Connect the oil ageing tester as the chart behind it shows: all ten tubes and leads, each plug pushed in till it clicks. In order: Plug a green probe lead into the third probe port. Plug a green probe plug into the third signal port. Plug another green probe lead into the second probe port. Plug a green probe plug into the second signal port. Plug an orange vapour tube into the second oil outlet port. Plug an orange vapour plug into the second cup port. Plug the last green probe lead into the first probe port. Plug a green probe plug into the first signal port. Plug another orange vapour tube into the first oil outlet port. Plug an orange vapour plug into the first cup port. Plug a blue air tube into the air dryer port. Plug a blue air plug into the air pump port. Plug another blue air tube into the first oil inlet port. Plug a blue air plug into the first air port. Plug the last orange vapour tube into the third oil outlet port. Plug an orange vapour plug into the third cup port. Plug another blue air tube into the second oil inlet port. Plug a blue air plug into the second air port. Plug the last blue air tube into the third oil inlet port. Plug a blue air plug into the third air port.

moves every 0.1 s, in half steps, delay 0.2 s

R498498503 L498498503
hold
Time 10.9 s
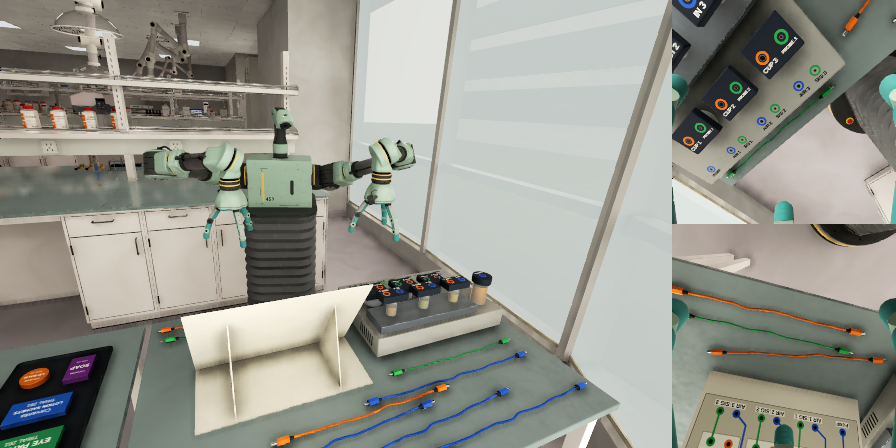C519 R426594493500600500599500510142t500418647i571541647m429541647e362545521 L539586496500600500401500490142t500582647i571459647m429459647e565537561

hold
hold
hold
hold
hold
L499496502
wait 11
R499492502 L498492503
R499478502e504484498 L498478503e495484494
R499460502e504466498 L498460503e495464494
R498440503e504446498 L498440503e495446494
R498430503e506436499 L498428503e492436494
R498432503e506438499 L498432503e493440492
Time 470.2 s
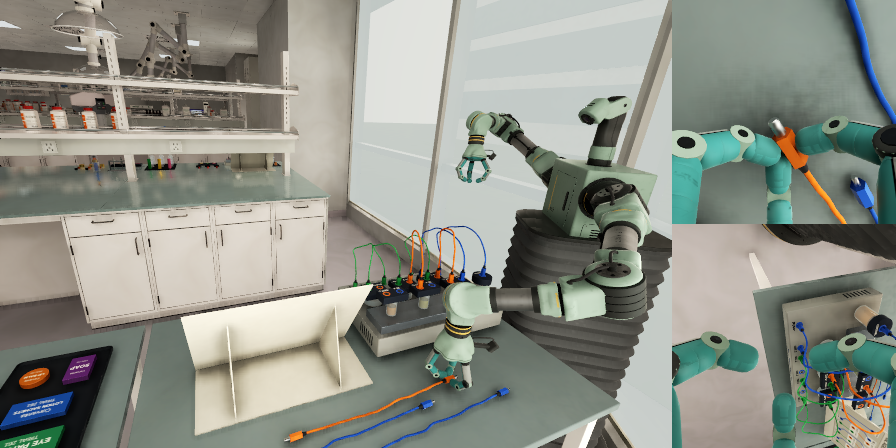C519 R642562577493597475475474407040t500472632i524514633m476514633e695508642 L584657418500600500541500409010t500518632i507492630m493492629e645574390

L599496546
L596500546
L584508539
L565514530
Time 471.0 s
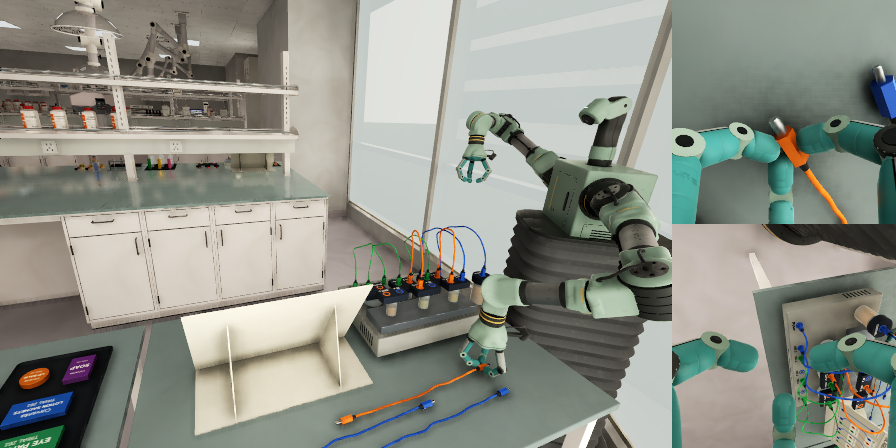C519 R642562577493597475475474407040t500472632i524514633m476514633e695508642 L607659429500600501541501409011t500518632i508493630m492492630e653570384

hold
L502498501
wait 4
Lt500498499i503501500m497501500
Lt500501500i507498502m493499502
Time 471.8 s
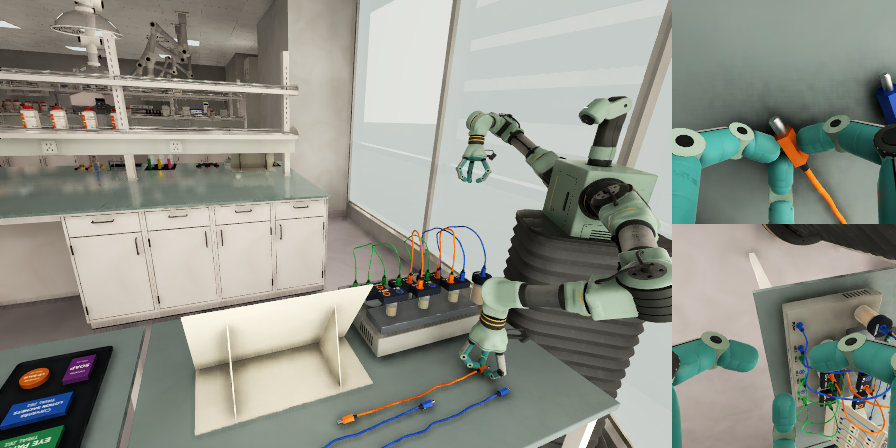C519 R642562577493597475475474407040t500472632i524514633m476514633e695508642 L607661429500600501541501409011t500518632i508493630m492492630e653571384

Lt500502500i509497502m491497502
Lt500503500i508497502m492497502
Lt500502500m495498501
Li502499500
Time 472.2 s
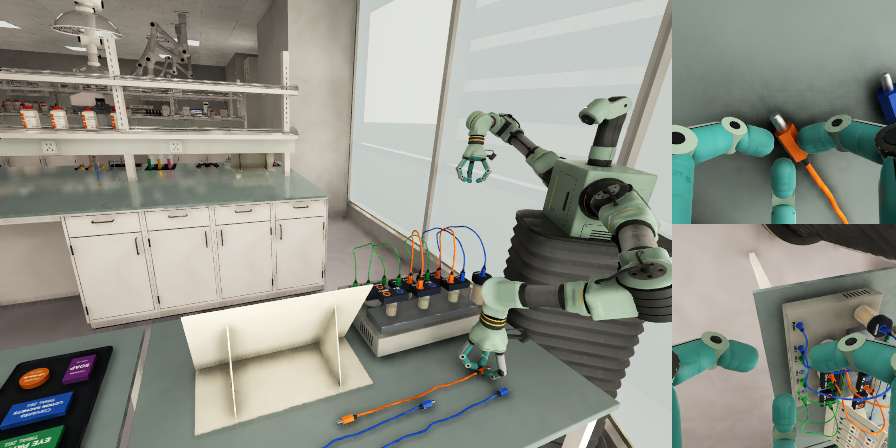C519 R642562577493597475475474407040t500472632i524514633m476514633e695508642 L607661429500600501541501409023t500520632i516490632m484490632e653571384

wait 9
L502496501
L502488501
L502476501
L497456498498502499500
L486442495
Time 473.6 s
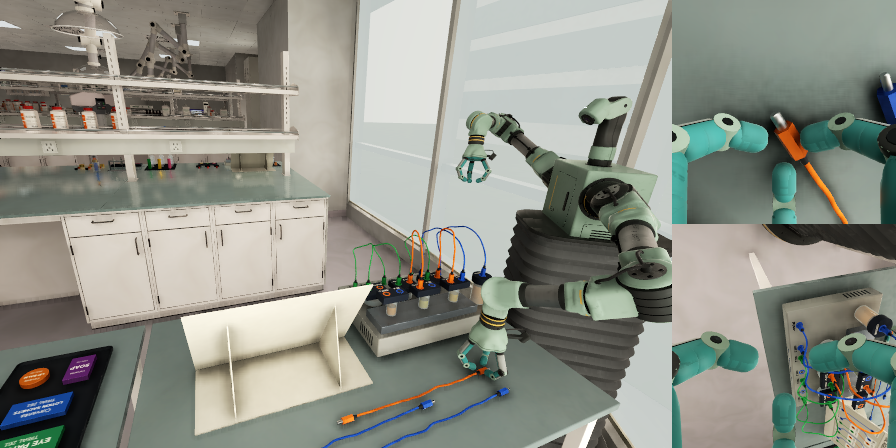C519 R642562577493597475475474407040t500472632i524514633m476514633e695508642 L607659429500600501541501409027t500521632i518489633m481489633e653571384

L461440485497504500500
L434446474499506502500
L405454462500508500500
L387462456500510500500
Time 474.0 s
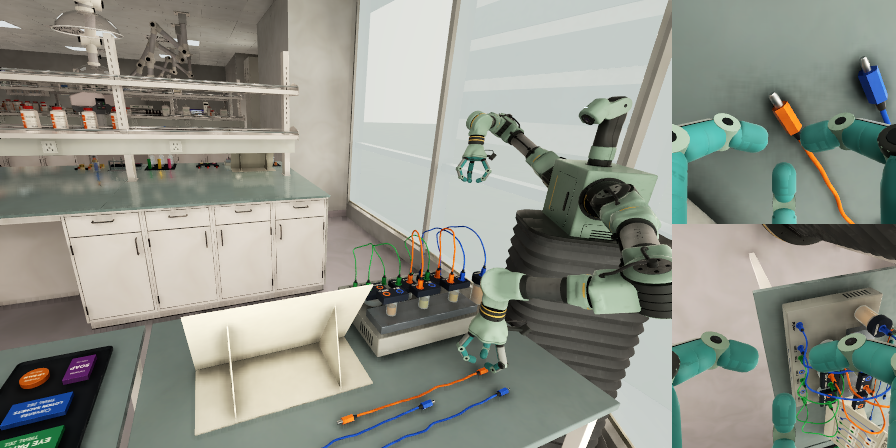C519 R642562577493597475475474407040t500472632i524514633m476514633e695508642 L604652427500600500540500408027t500521632i518489633m481489633e652568384

L381466454500510500500
L385470457500508500500
L407474464499506502500
L434480474499504502500
